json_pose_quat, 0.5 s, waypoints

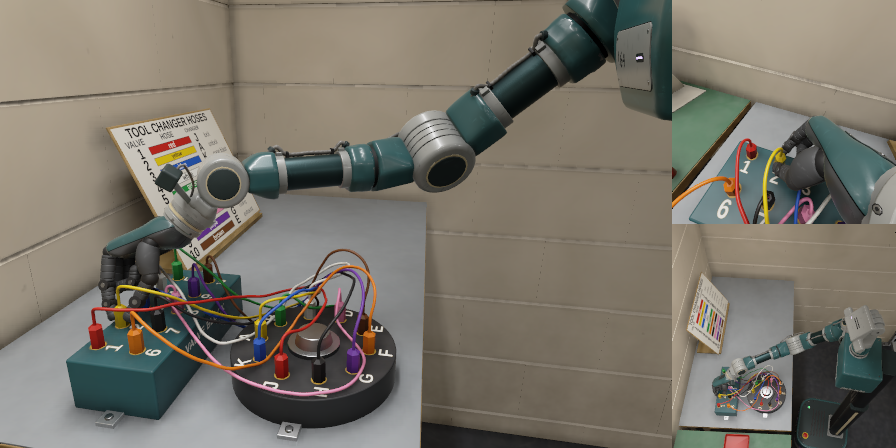R 674 143 90, -3 47 -88, 99 11 2, 2, tips 16 35 124, 16 58 126, 6 45 62, -10 43 55, -22 42 51. Base. Camera 223 578 404, 31 -90 -32, -95 -32 1
{"arm": {"position": [0.674, 0.143, 0.090], "rotation": [0.175, -0.645, -0.724, -0.170], "gripper": 0.002, "thumb": [0.016, 0.035, 0.124], "index": [0.016, 0.058, 0.126], "middle": [0.006, 0.045, 0.062], "ring": [-0.010, 0.043, 0.055], "little": [-0.022, 0.042, 0.051]}, "base": [0.000, 0.000, 0.000]}

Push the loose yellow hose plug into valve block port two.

{"arm": {"position": [0.674, 0.139, 0.101], "rotation": [0.176, -0.645, -0.724, -0.170], "gripper": 0.009, "thumb": [0.015, 0.027, 0.125], "index": [0.015, 0.066, 0.126], "middle": [0.006, 0.044, 0.070], "ring": [-0.010, 0.040, 0.066], "little": [-0.021, 0.040, 0.058]}}
